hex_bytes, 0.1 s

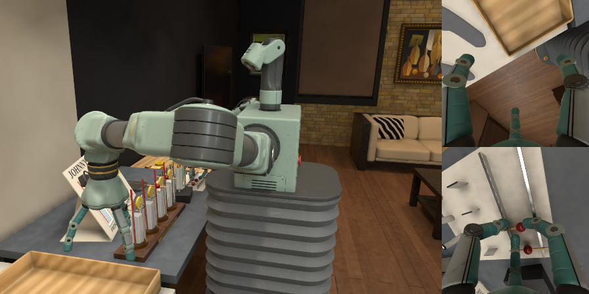R -124 624 1712, -13 97 23, 47 26 -84, 29, tips 0 -22 147, 20 11 147, -19 11 147. L -238 397 680, 0 100 0, 22 0 97, 142, tips 0 82 147, 71 -41 147, -71 -41 147. Base. Camera 670, 0 26 97, 100 -1 0

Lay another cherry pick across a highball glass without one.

800800800800800800CC9800800800800800800800800800800800800800800800000800800800800800800800800800800800800
